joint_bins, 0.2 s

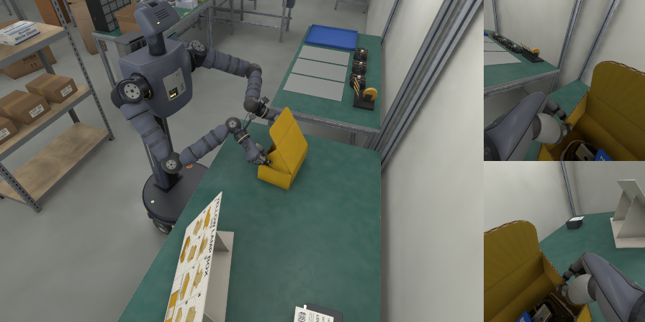R joints 41 9 -50 98 -17 -87 125, 648 -31 932, 69 40 -60, 51 -86 1, 0, tips 17 41 124, 16 57 126, 7 45 63, -10 43 56, -22 42 51. L joints 60 41 -76 110 6 -88 152, 633 186 933, 74 -31 -60, -39 -92 -2, 0, tips 17 -41 124, 17 -55 126, 6 -45 63, -10 -43 56, -22 -42 51. Torso joints 660. Base. Camera 960 -816 1797, -34 60 -72, 85 52 2

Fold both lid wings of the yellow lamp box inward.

128 128 128 128 128 128 128 0 128 126 128 128 130 128 128 128 128 128 128 128 128 128 128 128 128 128 128 128 128 128 1 128 128 128 128 128 128 128 128 128 128 128 128 128 128 128 128 128 128 128
